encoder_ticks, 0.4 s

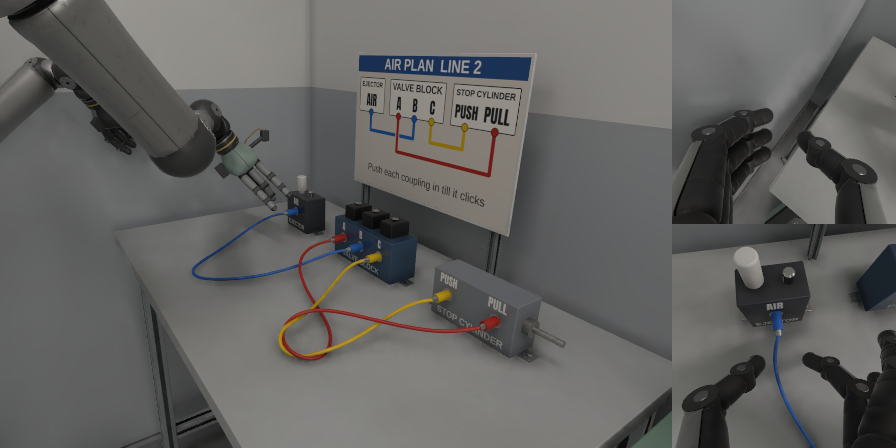R joints 39 3 -57 69 27 -85 142, 685 -61 112, 50 -31 -81, -48 -88 4, 38, tips 0 -28 145, 23 93 136, 0 27 146, -23 93 137. L joints 11 4 14 118 -77 -86 164, 578 276 213, 63 11 -77, 16 -99 -1, 24, tips 0 22 145, 23 -20 147, 0 -20 147, -23 -20 147. Torso joints 910. Base. Camera -153 -786 431, 80 50 -34, 53 -85 2
2491,2081,1402,2833,2353,1083,3661,38,0,-28,145,23,93,136,0,27,146,-23,93,137,2169,2093,2204,3390,1168,1070,3916,24,0,22,145,23,-20,147,0,-20,147,-23,-20,147,910,0,0,2048

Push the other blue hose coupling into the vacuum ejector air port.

2507,2122,1297,2966,2415,960,3690,60,0,-39,145,23,102,130,0,38,146,-23,102,129,2170,2095,2202,3388,1169,1071,3917,25,0,23,145,23,-20,147,0,-20,147,-23,-20,147,910,0,0,2048
